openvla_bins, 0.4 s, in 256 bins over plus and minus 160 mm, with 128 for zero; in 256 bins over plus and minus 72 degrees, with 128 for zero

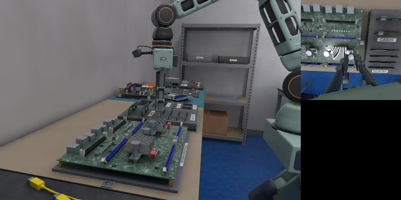R 30 15 749, -4 98 20, -7 -21 98, 21. Base. Camera 252, 3 -98 -21

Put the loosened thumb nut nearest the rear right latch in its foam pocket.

142 95 171 127 157 134 22 128 128 128
